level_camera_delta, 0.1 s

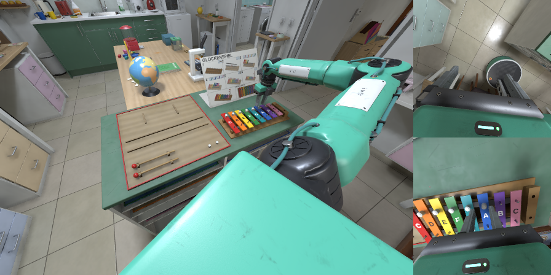R 312 486 704, 0 100 1, 92 -1 40, 32. L -590 260 -133, 0 100 0, 69 0 72, 110. Base. Head -46 48. Camera 579, 0 75 67, 100 0 0

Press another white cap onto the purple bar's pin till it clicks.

R470486475499500500500 L500500500500500500500 B500500500
